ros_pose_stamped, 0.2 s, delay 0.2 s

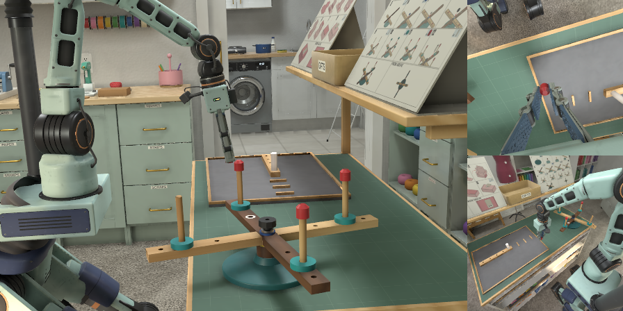R 424 105 882, 17 1 -99, 2 100 1, 19. Base. Camera 336 -1324 1204, 7 97 -22, 100 -8 -4
pose: {position: {x: 0.4240, y: 0.1052, z: 0.8820}, orientation: {x: 0.011, y: 0.996, z: 0.004, w: 0.086}}
gripper: {position: 0.0193}
base: {forward: 0.0000, left: 0.0000, turn_left: 0.000}

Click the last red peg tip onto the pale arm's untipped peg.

pose: {position: {x: 0.4027, y: 0.0055, z: 0.8999}, orientation: {x: 0.050, y: 0.995, z: -0.004, w: 0.083}}
gripper: {position: 0.0087}
base: {forward: 0.0000, left: -0.0001, turn_left: 0.000}
